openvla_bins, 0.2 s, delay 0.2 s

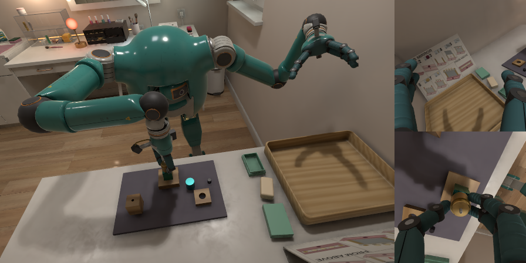R -101 108 652, 2 73 69, -51 -59 63, 25, tips 0 -23 146, 12 20 147, -12 18 147. L 353 -181 571, -23 81 -54, -83 12 54, 126, tips 0 75 145, 12 -74 147, -12 -74 147. Base. Camera 604, -6 -74 -67

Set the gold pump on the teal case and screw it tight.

127 129 128 132 184 179 12 128 128 128 128 127 128 128 126 128 128 128 128 128 128 128 255 128 128 128 128 128 128 128 128 128 128 128 128
